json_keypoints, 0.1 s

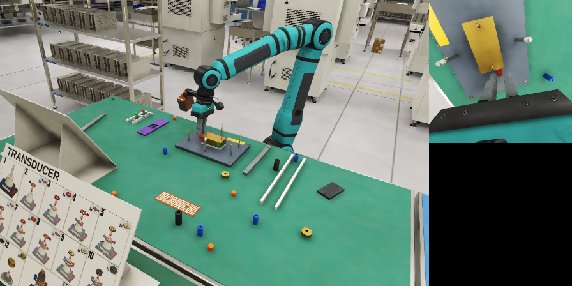R 358 -351 863, 14 -5 -99, 93 -35 15, 17. Camera 1453 -149 1460, -86 -11 -50, -16 99 6
{"arm": {"points": [340.7, -344.9, 982.1, 340.6, -344.6, 860.7, 374.5, -357.4, 866.1]}}

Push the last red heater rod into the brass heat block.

{"arm": {"points": [313.3, -388.1, 1003.3, 311.6, -387.4, 882.0, 345.6, -400.3, 886.9]}}
